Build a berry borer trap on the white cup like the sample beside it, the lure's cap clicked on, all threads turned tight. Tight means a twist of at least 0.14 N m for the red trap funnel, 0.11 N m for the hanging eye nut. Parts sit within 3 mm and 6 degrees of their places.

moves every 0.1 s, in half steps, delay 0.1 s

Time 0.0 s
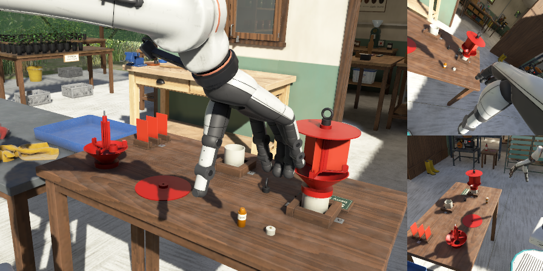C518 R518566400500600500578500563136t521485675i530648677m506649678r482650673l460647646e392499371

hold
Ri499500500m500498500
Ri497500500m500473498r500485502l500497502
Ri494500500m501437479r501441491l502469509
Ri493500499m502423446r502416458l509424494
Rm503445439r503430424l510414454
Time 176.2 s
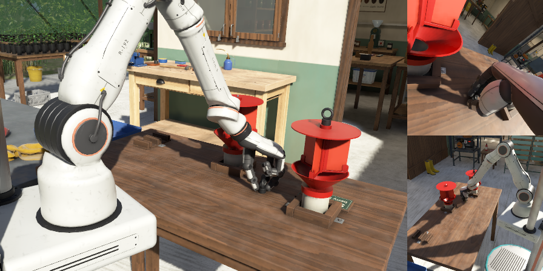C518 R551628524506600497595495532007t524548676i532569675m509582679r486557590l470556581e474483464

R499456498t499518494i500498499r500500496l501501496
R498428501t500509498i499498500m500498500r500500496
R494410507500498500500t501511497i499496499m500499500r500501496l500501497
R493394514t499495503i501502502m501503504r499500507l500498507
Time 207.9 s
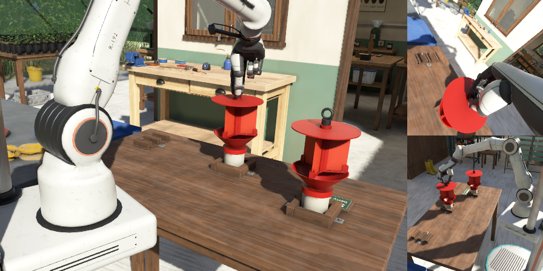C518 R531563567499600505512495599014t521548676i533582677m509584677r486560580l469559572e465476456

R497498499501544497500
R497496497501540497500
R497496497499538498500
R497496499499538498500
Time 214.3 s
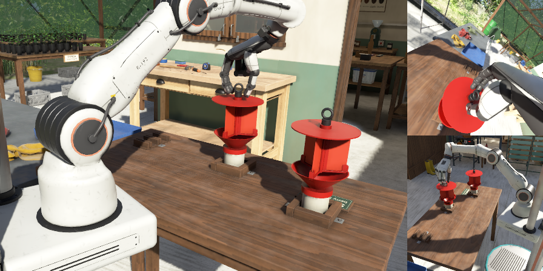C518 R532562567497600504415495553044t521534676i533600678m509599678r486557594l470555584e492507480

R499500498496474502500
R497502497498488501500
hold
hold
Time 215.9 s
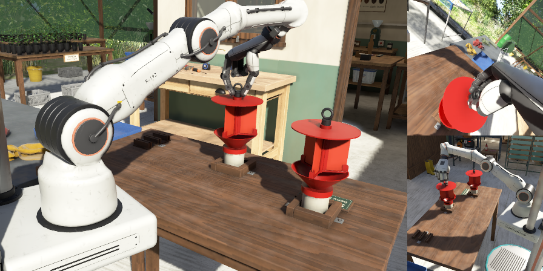C518 R532563567495600502410495542014t522549676i533583677m508585677r486557590l470556581e494512483

R498496496502544499500t501515496i499493498m500492497r500500496l501501497
R498496496504552498500t501517495i499492498m500491497r500501496l500501497
R498496495504560498500t502519494i498492497m499490496r500501496l500501497
R498496496504570498500r500501496l500501497
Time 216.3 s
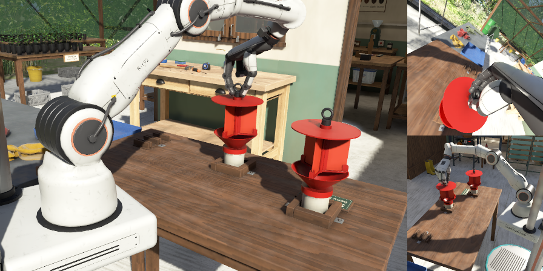C518 R532563567495600502426495567014t521548676i533582677m509585678r486557586l470557577e488499475

R498496496503576497500r499501496l500501497
R498496496503578497500m500490496
R497496497503576497500
R497496497503570497500r500502499l500501499
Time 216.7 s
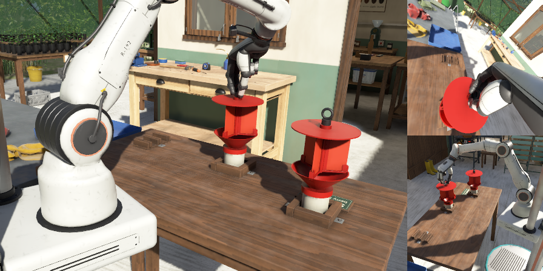C518 R531563567498600504479496598014t521548676i533582677m508584678r486558581l469559573e471480460

R497494499503564497500
R497496499501556497500
R497496499501550497500r499502499
R497494499500544496500
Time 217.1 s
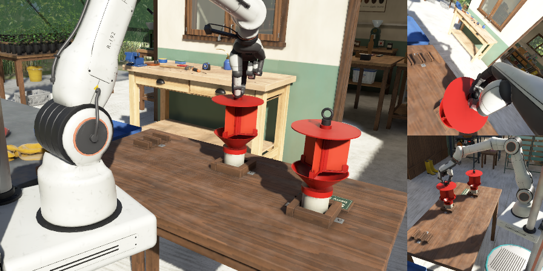C518 R531563567499600504521496598014t521548676i533582677m509585678r486560580l469560572e463476455

R497494499500540496500
R499494498501538497500
R499494498501538497500
R497494499499538498500
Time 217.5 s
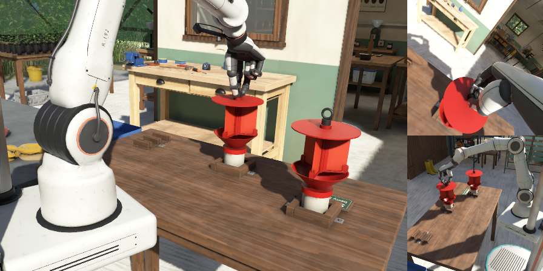C518 R531563567501600504551496586014t521548676i533582677m509585678r485561580l469560572e458474452

R497494499499538498500
R499494498499540498500
R499494498499546498500
R500496500499554498500
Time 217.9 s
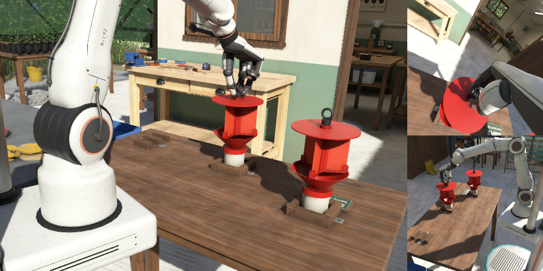C518 R531563567502600504574496567014t521548676i533582677m509585678r485561580l469560572e455473453

R500494500498564496500
R500494500498576496500
R501494502499582498500
R501494502499582498500
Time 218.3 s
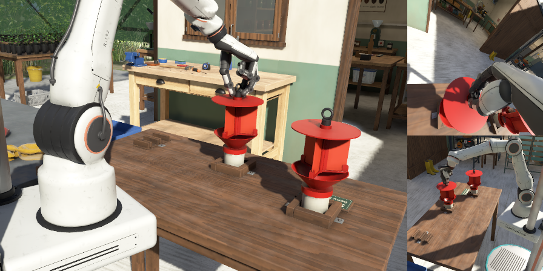C518 R531563567504600502598496517014t521548676i533582677m509585678r485561580l469560572e456478465

R500494500499580498500
R500494500497578499500
R500496500497574499500
R500498500498570501500
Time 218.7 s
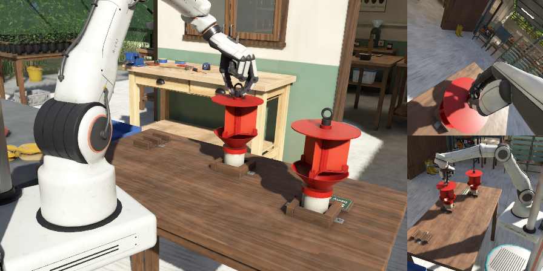C518 R531563567505600499591495459014t521548676i533582677m509585678r485561580l469560572e460490483

R501498497498564501500
R502496495498556501500
R500498496498546501500
R499498498501530502500
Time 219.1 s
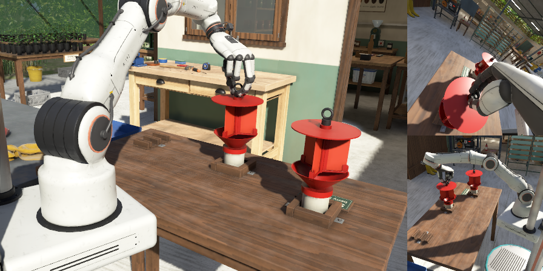C518 R531563567504600496567495426014t521548676i533582677m509585678r485561580l469560572e465503494

R499500498501512502500
hold
Rt502511497i500495499m500492497
hold
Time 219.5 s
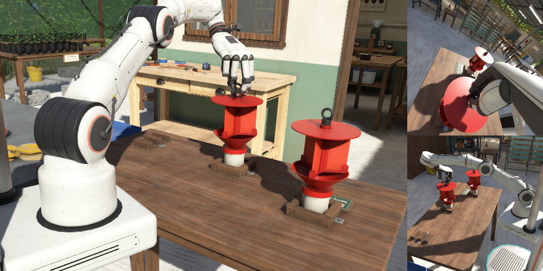C518 R531563568503600496556495417014t521548676i533582677m509585678r485561580l469560572e468511499

hold
R498496496t501508498i499496499m500495498
R498496496500496500500t500503499i499499499m500499499
R498496496500494500500t500499500i500501500m500501500
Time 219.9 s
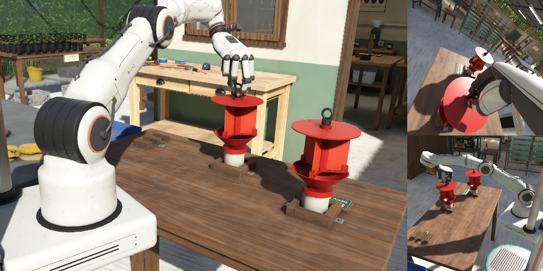C518 R531563568503600496556495417015t521548676i534582677m509585678r485561580l469560572e468511499

R498496496500492500500i500502500m500501500
R500496496500486500500t500499500i500502500m500502500
R499496494500480500500t500498500i500503500m500502500
R498496495502468499500t500493500i500507500m500507500r500499502l500499502
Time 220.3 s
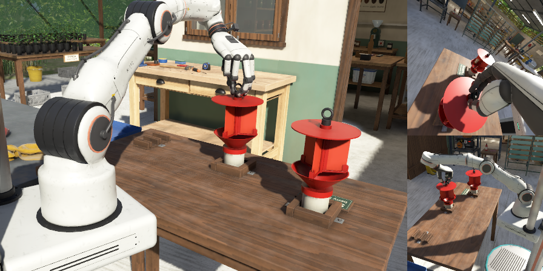C518 R531563568503600495562495422019t521546676i534585678m509587678r485561580l469560572e467507497

R498496496502452499500t500488500i500513500m500512500r501496505l501497504
R497496497502442499500t500490500r500497509l501497508
R497496497502434499500r500500506l501499504
R497496497502428499500r500500504l500499502
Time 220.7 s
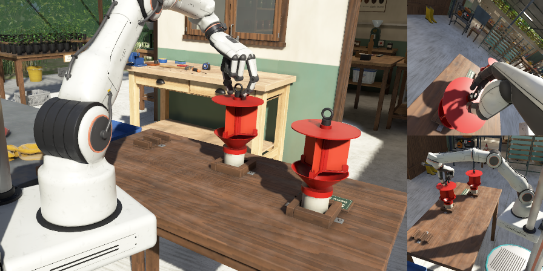C518 R531563567504600497588495452042t521535676i534598677m509599678r486558587l469557578e460489482

R498496495502424499500r500500503l500500502
R498498495502420499500
R498498495502418499500r500500503l500501504
R499496494502422499500r500500503l501500502
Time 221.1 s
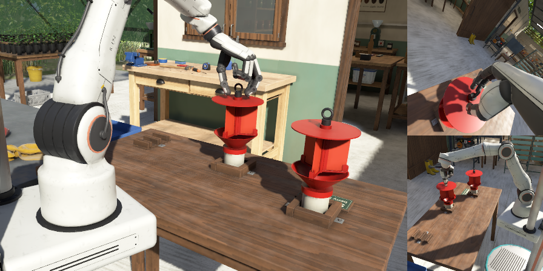C518 R531563567505600499600495501044t521534676i534599678m509599678r486558590l469557580e456480468

R499496494503426501500l501500502
R499496494503434501500r500499502l501499501
R501496493504444500500
R502496495504452500500l500499501
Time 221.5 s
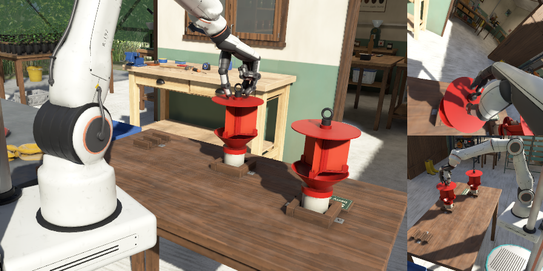C518 R531563567504600501584496554044t521534676i534599678m509599678r486558593l470557583e455474456

R502496495503458501500
R502498495501462502500
R502498495500464500500l501500501
R500498496502466499500
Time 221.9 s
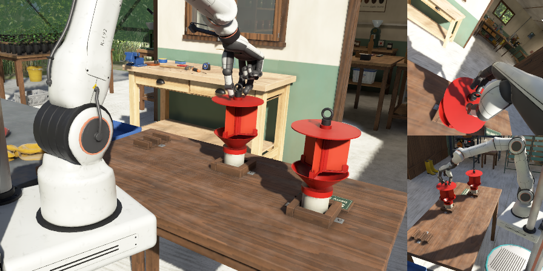C518 R531563567503600503561496579044t521534676i534599678m509599678r486557594l469556584e456473453

R500498496503464501500
R500500496501462502500
R501498497501460502500
R501498497501456502500
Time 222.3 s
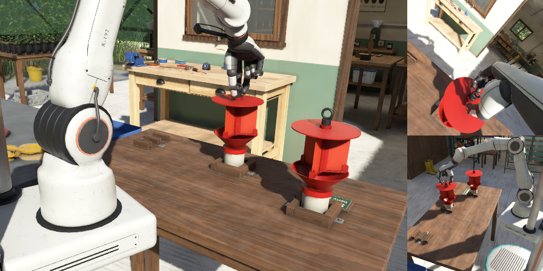C518 R531563567503600504538495593044t521534676i534599678m509599678r486557594l470556585e459474453

R503498497501452502500
R502500495501444502500
R501498497502438504500
R501498497500432504500
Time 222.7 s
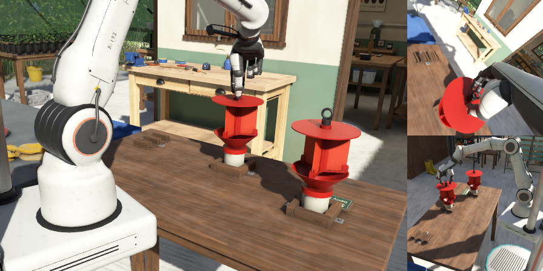C518 R531563567501600505501495600044t521534676i534599678m509599678r486557594l470556585e466477457

R503500497499426503500
R501500497499426503500
R501500497499428503500
R501500497497432503500
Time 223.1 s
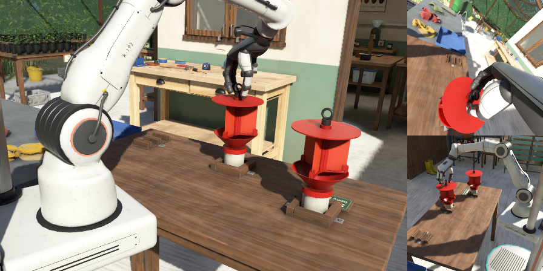C518 R532562567499600505449495586044t521534676i534599678m509599678r486557594l470556585e480488467

R501500497497440503500
R499500498497448503500
R497500499497458503500
R497502499497466503500
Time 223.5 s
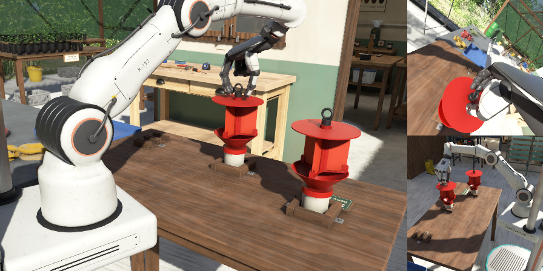C518 R532562567497600504416495554044t521534676i534599678m509599678r486557594l470556585e491505478

R498502496496478502500
hold
hold
hold
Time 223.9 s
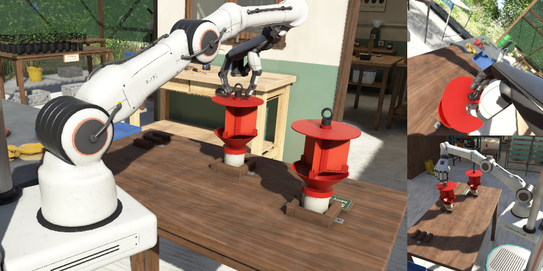C518 R532563567496600502408495539044t521534676i534599678m509599678r486557594l470556585e496518485

hold
hold
Rt501503501i500498501m500495500
Rt501509501i500492501m500490500
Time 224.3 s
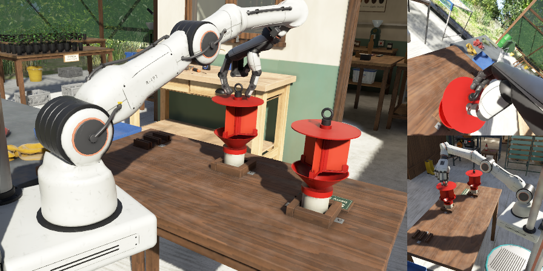C518 R532563567495600501408495539044t521534676i534599678m509599678r486557594l470556585e496518485

Rt500512500i500489500m500487500
Rt500513500i500487500m500488500
Rt500505499i500497499m500498499r500500499l500500499
Rt501511496i499495498m500496497r500501496l500500497
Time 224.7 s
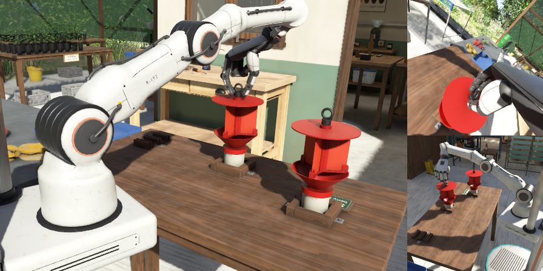C518 R532563567495600501408495539019t521546677i534585678m509586678r486557594l470556585e496518485

Rt502518494i498493497m499493496r500500496l501500496
Rt502519494i498491498m499490496r500500496l501501496
R498496496502504499500t501516495i499492498r500500496l501501496
R498496496502516499500t500511497i499495499m500493498r500500496
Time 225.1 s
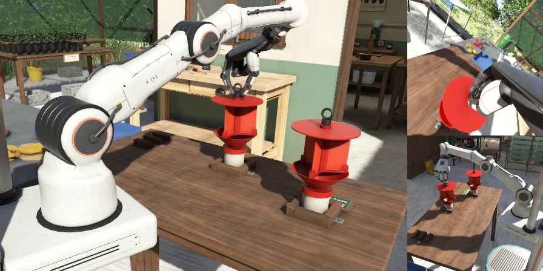C518 R532563567495600501408495539015t522549676i533585677m508585677r486557589l470556580e496518485

R498496495500528500500i499495498m500494498r500501496l500501497
R498496495502540499500t501513496i499494498m500493497r500501496l500501497
R500498496502550499500t502516495i499493498m500491497r500501496l500501497
R499496494502560499500t502518494i499493497m500490496r499501496l500501497
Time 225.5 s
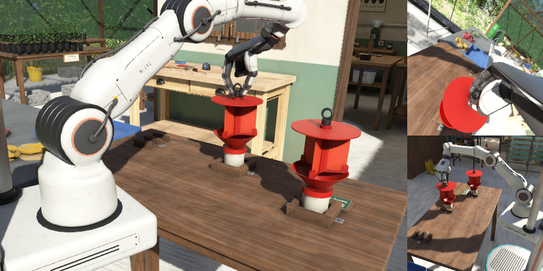C518 R531563567495600502420495560015t521549676i533584677m509585677r486558584l470558576e491505479

R498496496504568498500l500501497
R497496497503574497500t502519494i499491497m499489496r499502498
R496496495503578497500r500502498l500501498
R496496495505578496500
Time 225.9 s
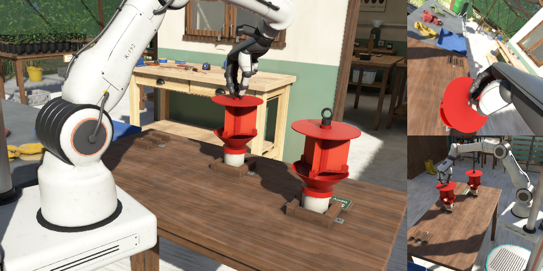C518 R531563567497600503469496595014t521549676i534583677m508585677r486560580l469559573e476484463

R497496497503572497500
R497496497503566497500
R497496499503558497500
R497496497501552497500
